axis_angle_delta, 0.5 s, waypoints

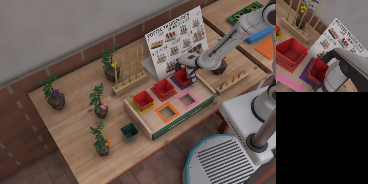R 472 208 873, 1 -10 -99, 98 21 -1, 101, tips 21 5 177, 34 128 178, 9 128 178, -14 56 90, -31 56 83. Base. Camera -357 827 2119, 54 -21 -82, -37 -93 0

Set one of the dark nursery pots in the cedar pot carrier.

position: 0.1 0.0 2.6; gripper: 9.8; thumb: 0.0 0.1 0.0; index: 0.0 0.0 0.0; middle: 0.0 -0.1 0.0; ring: 0.0 0.0 0.3; little: 0.0 0.0 0.2
base: 0.0 0.0 0.0
